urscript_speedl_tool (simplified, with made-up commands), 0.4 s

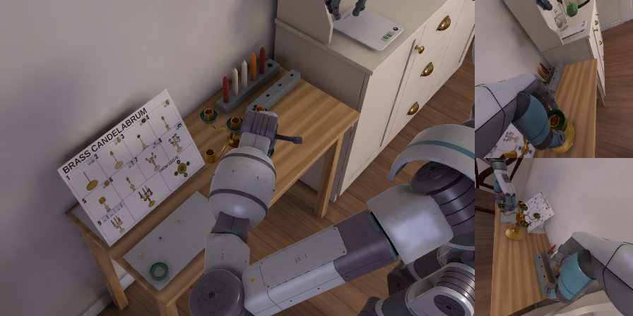R 332 1079 1396, 1 100 -1, -99 1 -14, 37, tips 22 29 153, 30 87 155, 5 87 155. L 75 1242 992, 0 100 2, -7 2 -100, 49, tips 21 -18 153, 30 -87 154, 6 -87 154. Base. Camera 1485, 0 79 61, 100 1 0

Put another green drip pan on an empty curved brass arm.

right: speedl(in_tool([0.000, 0.000, 0.000, 0.00, 0.00, 0.00]), a=5)
right: rq_move(175)
right: set_thumb([0.000, 0.000, 0.000])
right: set_index([0.000, 0.000, 0.000])
right: set_middle([0.000, 0.000, 0.000])
left: speedl(in_tool([0.000, -0.001, 0.023, 0.00, 0.00, 0.00]), a=5)
left: rq_move(182)
left: set_thumb([0.000, 0.000, 0.000])
left: set_index([0.000, 0.000, 0.000])
left: set_middle([0.000, 0.000, 0.000])
set_base([0.000, 0.000, 0.000])
